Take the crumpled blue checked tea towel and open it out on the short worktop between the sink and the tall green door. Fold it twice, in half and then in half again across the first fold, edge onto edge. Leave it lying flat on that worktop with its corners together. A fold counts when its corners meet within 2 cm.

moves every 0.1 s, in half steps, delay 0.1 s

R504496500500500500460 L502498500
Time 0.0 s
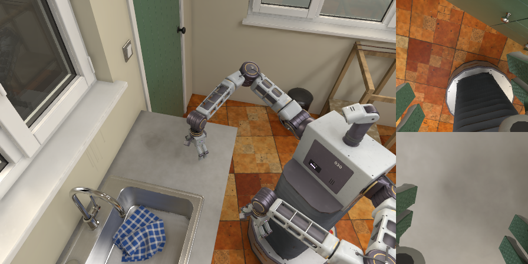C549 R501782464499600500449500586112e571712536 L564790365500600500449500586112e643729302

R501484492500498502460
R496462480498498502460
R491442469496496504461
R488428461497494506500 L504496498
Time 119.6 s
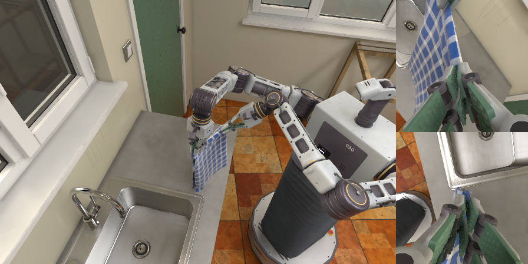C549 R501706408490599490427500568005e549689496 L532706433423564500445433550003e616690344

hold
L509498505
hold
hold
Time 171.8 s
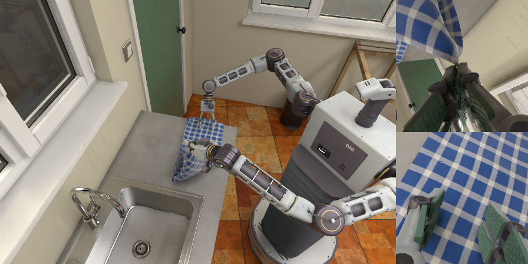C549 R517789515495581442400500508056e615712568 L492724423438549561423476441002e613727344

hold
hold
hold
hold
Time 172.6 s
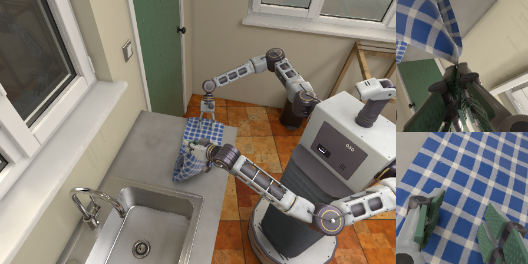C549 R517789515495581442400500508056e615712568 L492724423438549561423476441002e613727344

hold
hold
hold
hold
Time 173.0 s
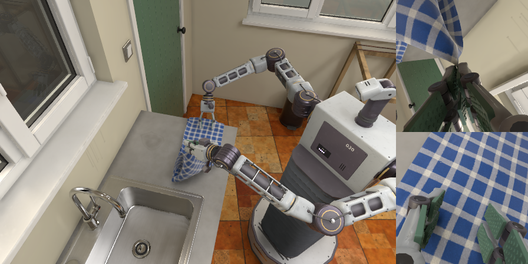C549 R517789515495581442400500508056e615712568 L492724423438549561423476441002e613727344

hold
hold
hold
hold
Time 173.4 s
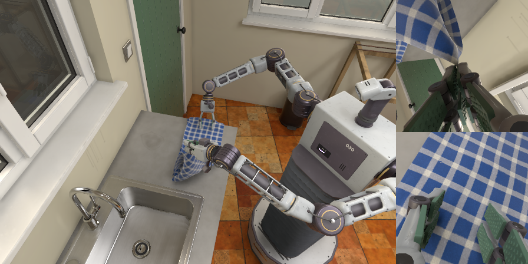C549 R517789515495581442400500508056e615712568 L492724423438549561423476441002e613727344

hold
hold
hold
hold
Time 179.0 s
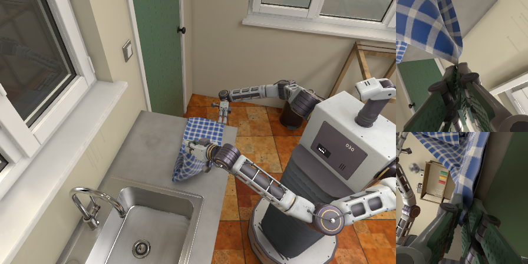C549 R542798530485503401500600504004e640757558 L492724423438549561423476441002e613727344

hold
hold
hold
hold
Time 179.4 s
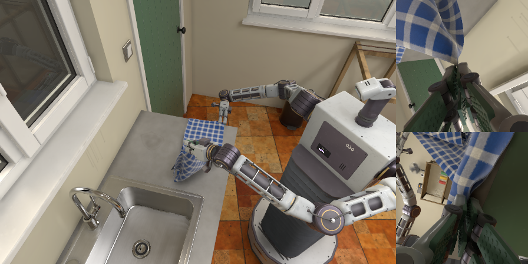C549 R542798530485503401500600503003e640757558 L492724423438549561423476441002e613727345

hold
R502498496
hold
hold
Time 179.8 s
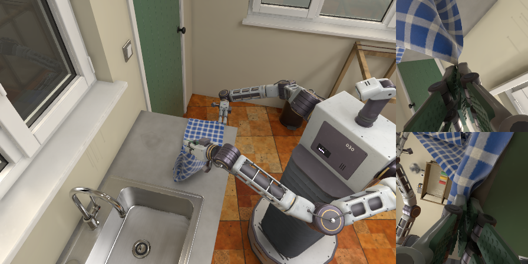C549 R542797530485503401500600503003e640757558 L492724423438549561423476441002e613727345

hold
hold
hold
hold
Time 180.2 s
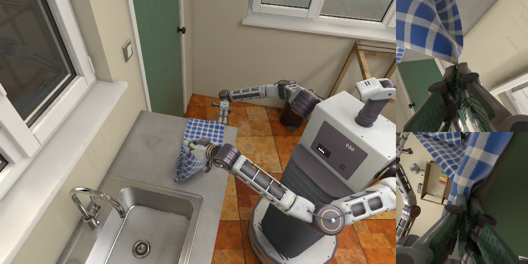C549 R542797530485503401500600503003e640757558 L492724423438549561423476441002e613727345

hold
hold
hold
hold
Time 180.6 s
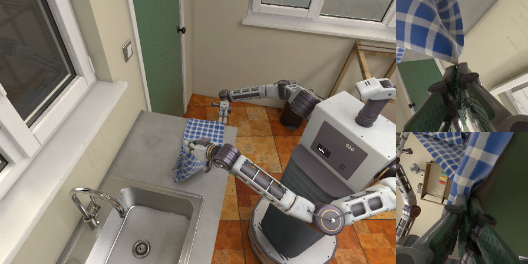C549 R542798530485503401500600503003e640757558 L492724423438549561423476441002e613727344

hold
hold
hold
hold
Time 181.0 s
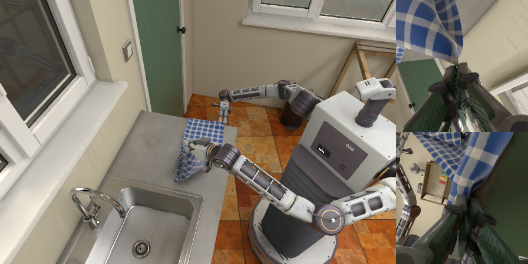C549 R542798530485503401500600503003e640757558 L492724423438549561423476441002e613727344

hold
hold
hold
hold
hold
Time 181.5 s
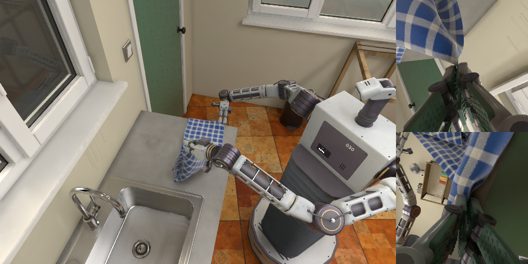C549 R542798530485503401500600503003e640757558 L492724423438549561423476441002e613727344

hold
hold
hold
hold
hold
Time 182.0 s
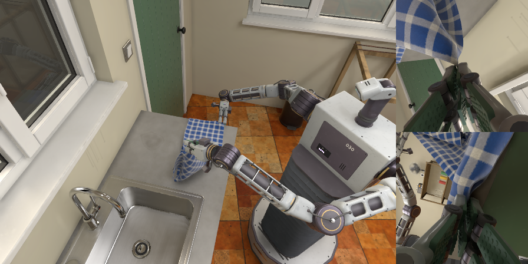C549 R542798530485503401500600503003e640757558 L492724423438549561423476441002e613727344

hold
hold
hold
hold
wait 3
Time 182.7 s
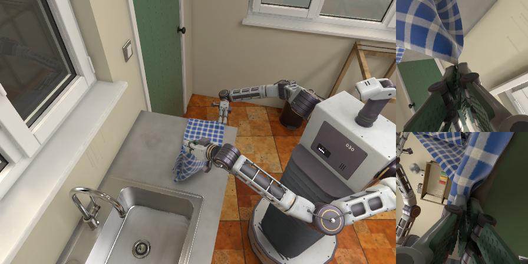C549 R542798530485503401500600503003e640757558 L492724423438549561423476441002e613727344

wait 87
R502486504499500494500 L502496498
R503472514499500488500 L500494498500500502500
R502458520498500482500 L500494496498500504500
R500446522498502476500 L497492494496502504500
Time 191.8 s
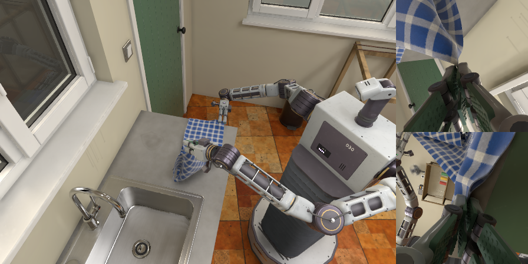C549 R542795531485504401504600503002e641756559 L491723423437549561423476441002e613727345

R492438517497504470500 L497490490493508507500
R485434511497504466500 L497490488489510511500
R483434510499504464500 L499492486487512513500
R483434508499504464500e495478509 L497492484487512513500
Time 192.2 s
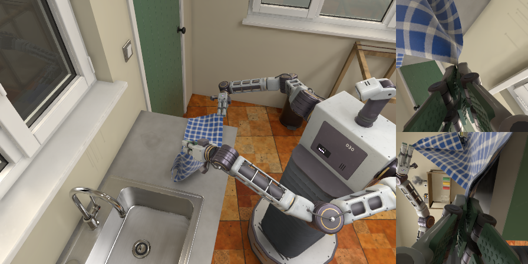C549 R540783535483506402526597502002e641747563 L490722422438549561422468446002e613726345

R483434510497504464500e492486505 L497490484487512513500
R483434510497504464500e488488505 L497490486487510513500
R479436508499506464500e484500501 L497490484487512513500
R475438508499506464500e480508500 L496492482487512511500
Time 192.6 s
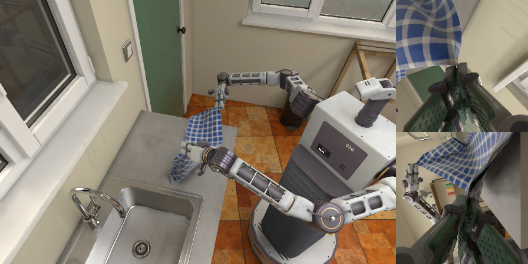C549 R535769537482510402551586499002e641742564 L489721418439549562421456457002e612724346

R469438511497506464500e470504501 L496492478487512513500
R467442511495506464500e462502502 L496496476485514513500
R461442512495508464500e456504500 L494494474485514515500
R457444512497508464500e449510497 L494494474485514515500
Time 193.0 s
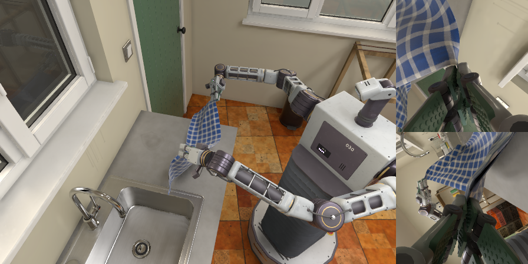C549 R528757540481513403572569495002e636743565 L487721414440550563422445470002e612722346

R453446514497508466500e440500500 L493494472483514516500
R449448515495508464500e440478504 L493494471483514516500
R445450513495510464500e440464506 L493498471483514516500
R443450513495510466500e434466502 L493498469483516516500
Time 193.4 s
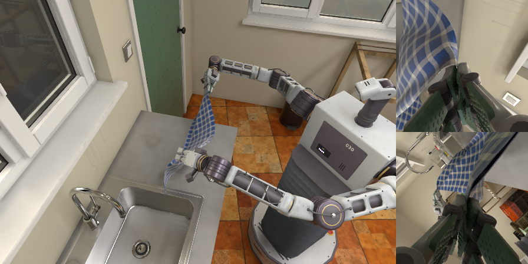C549 R517746543479516403587547489002e625742565 L484720408442551563426434485002e612720347

R443450513495510466500e429472497 L491496467483516516500
R441450516497510464500e429466493 L491496467483516516500
R441450516497510464500 L493498467483514516500
R445450513495510466500 L493498469483514516500
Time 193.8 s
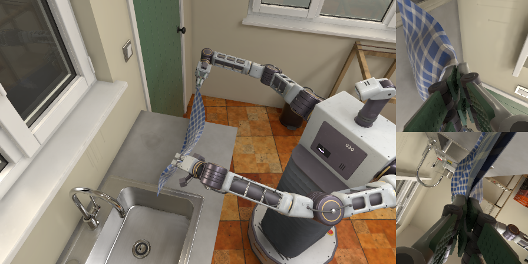C549 R504736546477518404596522481002e611735564 L481720402444552564434425502002e611716350

R455458510495510472500 L495496472485512513500
R469468509498506480500 L500496480489508511500
R486482505499504490500 L505496489495504507500
R498490500
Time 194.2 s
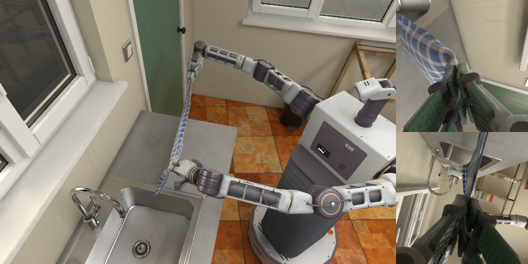C549 R493728549476521405597501475002e599726562 L479720396444553564442420516002e610712354

hold
L508496499
hold
hold
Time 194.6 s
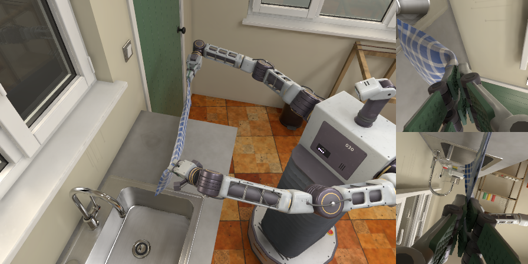C549 R492727549475521405597500474002e599726562 L479721396444553564443420517002e610712354

hold
hold
R506496499 L510496499
hold
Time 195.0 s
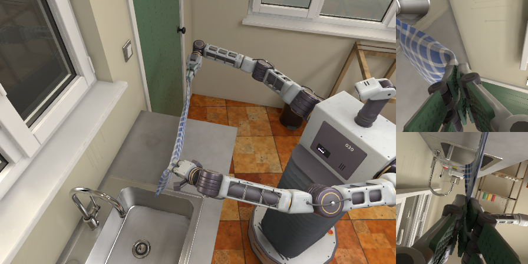C549 R492727549475521405597500474002e599726562 L479721396444553564443420517002e610712354

R506496499 L510496497
hold
hold
L508496499
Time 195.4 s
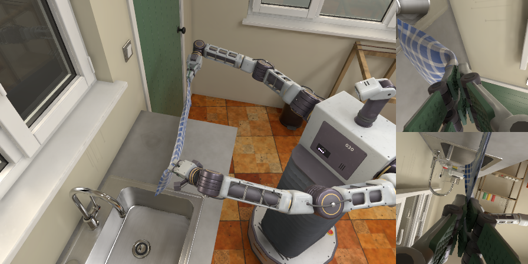C549 R492727550475521405597500474002e599726562 L479720396444553564443420517002e610712353

hold
hold
hold
hold
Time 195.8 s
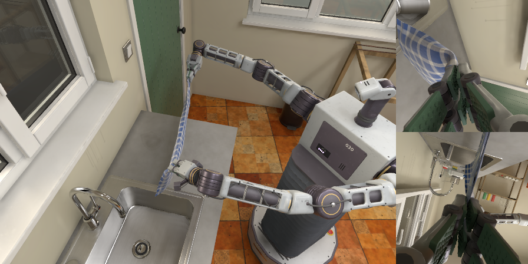C549 R492727550475521405597500474002e599726562 L479720396444553564443420517002e610712353

hold
hold
hold
hold
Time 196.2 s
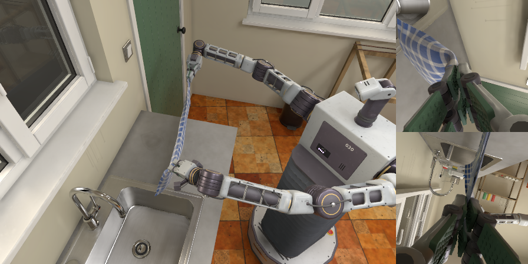C549 R492727549475521405597500474002e599726562 L479720396444553564443420517002e610712353

hold
hold
hold
hold
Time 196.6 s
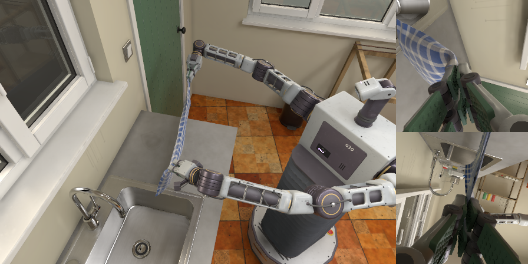C549 R492727549475521405597500474002e599726562 L479720396444553564443420517002e610712353

hold
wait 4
R522512494500498504500 L519510492500502496500
R539528488501498508500 L531526487499502494500
R555544485501496516500 L543540482499502492500
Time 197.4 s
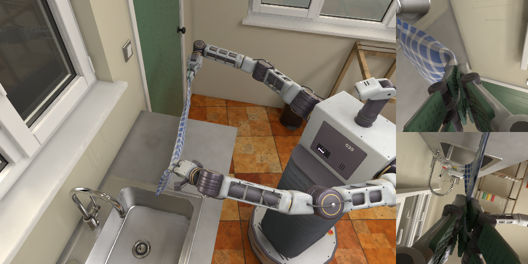C549 R494728549475521405597501475002e600727563 L480722395445554564442421517002e610713352

R565552482502494524500 L550548479501504488500
R566558480503492530500 L550554479501504486500
R565558482503490534500e552552497 L548556481499504486500
R563558482503490536500 L546556482499506488500e514532473
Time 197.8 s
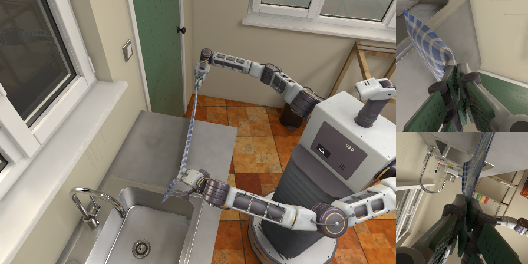C549 R505740545476518405596517479002e615736565 L489732391451558565436425518002e614725341

R561560482503490536500 L545556482501506488500e516530474
R560558480505490536500 L544554480501504486500e516528478
R562556480505490536500 L546554480499504486500e516530480
R562556480503490536500 L545552482499504488500e518528480
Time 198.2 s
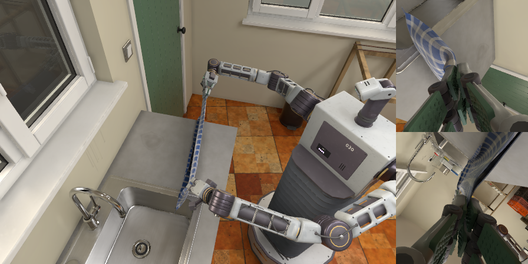C549 R518753542478515404590542486002e626747563 L498745388458562566429432520002e619733333

R559554482503490536500 L543552484501504488500
R553550483503490536500 L539546484501504488500
R549546485505490534500 L537544485499504488500
R545540486505490534500 L533540487499502490500
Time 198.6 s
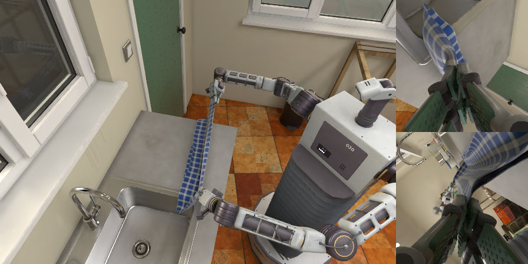C549 R530765538481512402577564493002e636756559 L506757384466565567424438521002e623740328

R543536486503490536500 L531538489499502492500
R541536486503490536500e517520486 L531536489499502492500
R539534486503490534500e516504497 L531536489499502492500
R539534488505490534500e516492502 L529536487501504492500
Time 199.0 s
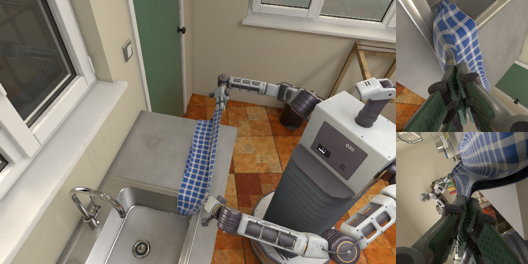C549 R538775535485510402558582500002e641762555 L513766382471568567421444523002e627745325

R539534488505492536500e516492502 L529536489501504492500
R539534488503492536500e516492502 L529534489499502492500
R539534486503490534500e514490503 L529536489499502492500
R537532489503492532500e513488505 L527534489499502492500
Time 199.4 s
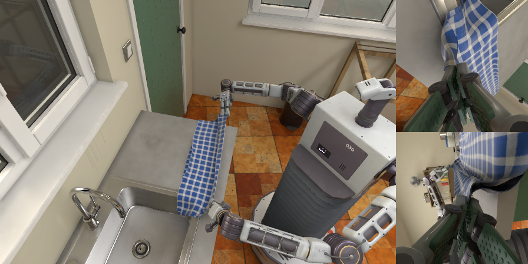C549 R546783532489510401535594505002e646761555 L518774379476569568418448524002e630748323

R537532489505492530500e513486505 L527532489499502492500
R537530489505492528500e513486507 L527532489499502492500
R535528489502494526500e511484507 L525530492501502492500
R529522491502496520500e509488505 L521524492501502494500
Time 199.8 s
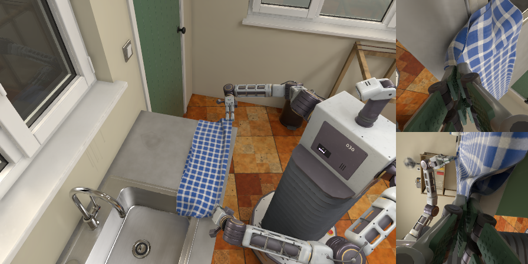C549 R554790530494510401513599509002e650758556 L524782377481571568415453525002e633752321

R522514494501496514500e504490504 L516516495500502496500
R514506495501496508500e496494504 L512508497
R506500497e496498502
R502498500502500502500
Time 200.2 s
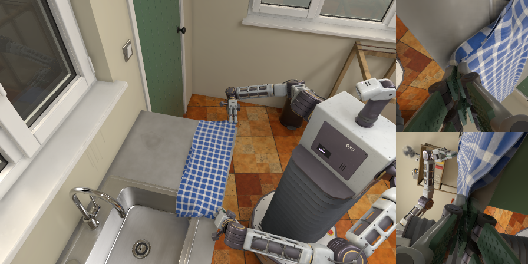C549 R558795528495510401501599510002e652755557 L527787376485571569414456526002e635754321

R502496500
hold
hold
hold
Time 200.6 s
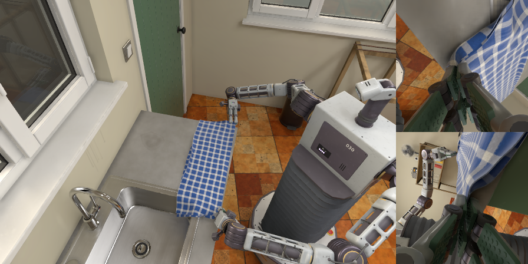C549 R558795528495511401501599511002e653755557 L527787376485571569414456526002e635754321

L500498500
R500498500 L498498498
hold
hold
L502498500
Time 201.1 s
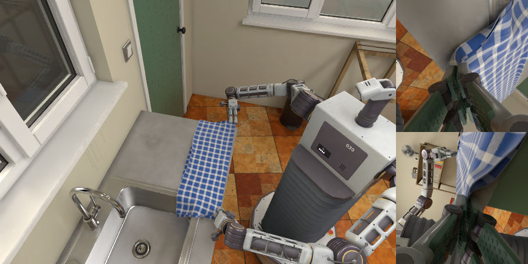C549 R558795528495511401501599511002e652755557 L526787376485571569414456526002e634753321

hold
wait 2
R502496500500500500540 L502496500500500500540
R502496500500500500540 L502496500500500500540
R502496500500500500540 L504496500500500500540
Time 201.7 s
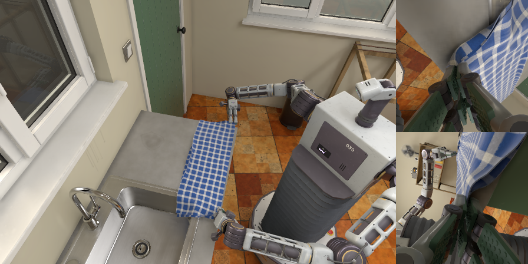C549 R558795528495511401501599511006e652755557 L526787376485571569414456526003e634753321

R504498498500500500535 L504496500500500500540
hold
hold
R502496504 L504494498
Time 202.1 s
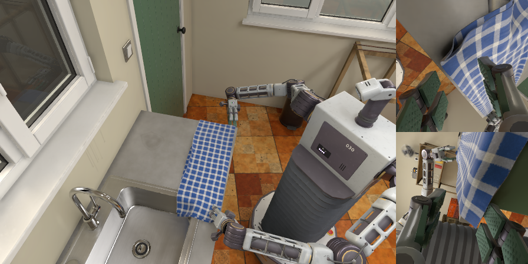C549 R558795528495511401501599511054e652755557 L526787376485571569414456526053e634753321

R502496518e485486511 L505480493
R501494532e478470520 L507464491
R498482542508500499500e482462522 L510452499495506507500
R492466543516502499500 L513452511489514511500
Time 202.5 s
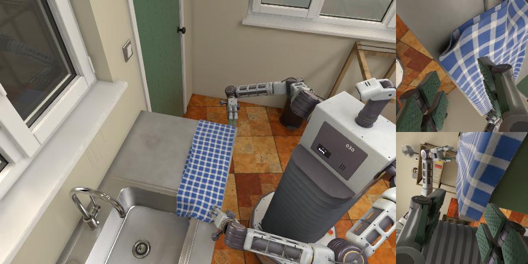C549 R558795532495511401501599511054e650752559 L527783375485571569414456526054e634752320

R489450529526502498500 L515460527483520516500
R485440511532502495500 L514472539480522518500
R480438498534504495500 L514478545480522518500
R475442488534504495500 L512480545480522518500e483476508
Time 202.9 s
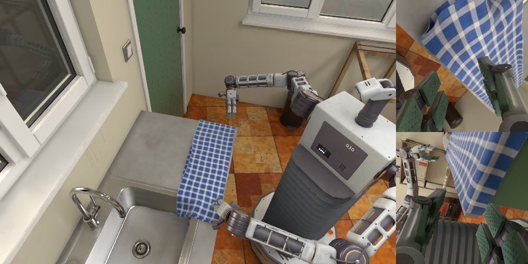C549 R555786539494528404504596528054e651742563 L529776380485577562423452542053e633748319

R470448475534504495500 L512482545480522518500
R464454461534504497500 L512480545480522520500
R457460446534504497500 L512482545480522520500
R452464436534504495500e459462514 L512484545480524518500
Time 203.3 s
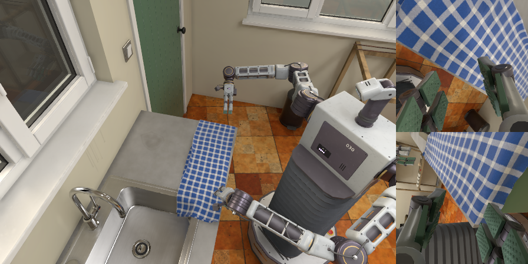C549 R548775534493552415508585552054e651731566 L531772390484584552439450561053e630744320

R447468431536504495500e445466513 L513486549480524518500
R447470429536504495500 L511488551478522520500
R447472427534504495500 L511490553480522520500
R447474425534504497500 L513492555480522518500
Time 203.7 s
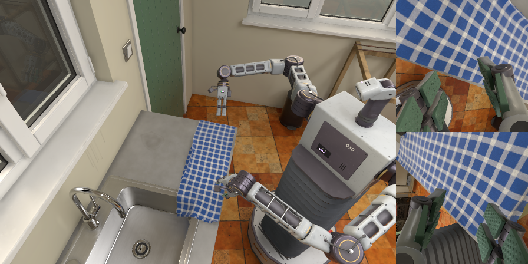C549 R536768519494573432513568572054e641722569 L533770401480589541458454578054e626740323

R447480423534502497500 L511496557480522518500
R446486419534502495500e389478492 L512500561480522520500
R446498419532504495500e382488483 L510504563480522520500
R448506418530504497500e381494473 L510508565480522518500
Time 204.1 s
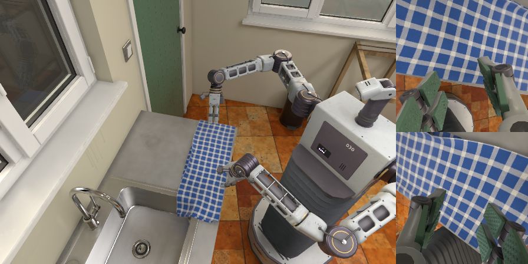C549 R524765503496588453517547587054e620715568 L534769414473591531478463590054e622736329

R452514420530504497500 L510510569480524518500
R452522420528504497500 L511514573480522520500
R455528422526502498500 L509514573480522520500e475482553
R457530424524502498500 L509514572480522518500
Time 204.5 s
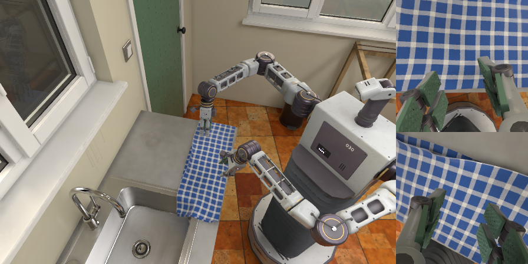C549 R512768485497596474521526594054e595714561 L535773429465591522498476597054e617733338

R457530426524504498500 L508516570482522518500
R457528426524504498500 L509514572482522518500
R464524435522502498500 L508512560483518516500
R473520448516500499500 L508508547487514513500
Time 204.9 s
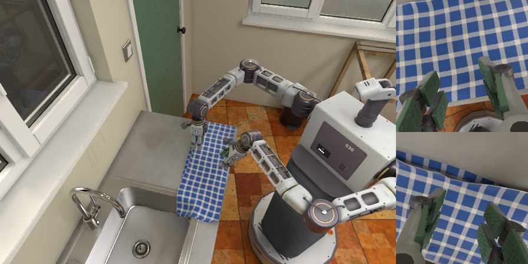C549 R502775468500600491523508597054e572716546 L536777445456589515517492598054e612730350

R485510471510500501500 L509504527493508509500
hold
R504494500 L504496500
hold
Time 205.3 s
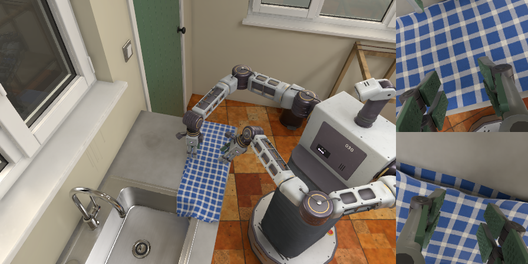C549 R497779461500600500523500597054e564718537 L537778451452587512524500597054e611729355

R502496500 L500498498
R494500503500500502500 L483498492502502504500
R484502505500500504500 L462496481503506508500e500498496
R477504508500500504500 L441494471505508510500e501496490
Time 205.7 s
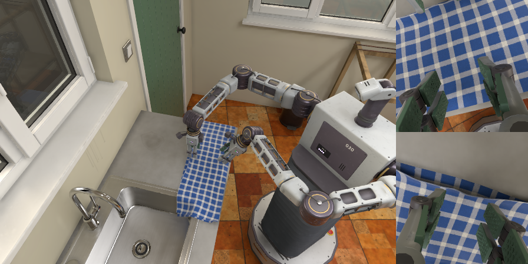C549 R497778461500600500523500597054e564718537 L536778451451586513524500597054e611729355

R473506511501500506500 L427494469505510514500
R471508511503500508500 L420494463505510516500
R469506511503502508500 L420494463505510516500
R473508509501502508500 L420496463505510516500
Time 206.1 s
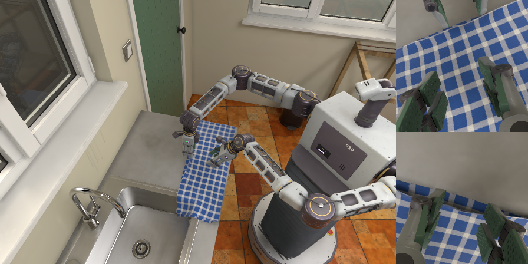C549 R491781464496600501524500597054e563718536 L520778444445581519531499595054e612730352

R479512508501500506500 L420498465507510515500e501510508
R490514505 L422502463507510515500e499510512
R496516502500500502500 L422506463506510518500e500514518
R502518500 L424514463506510518500
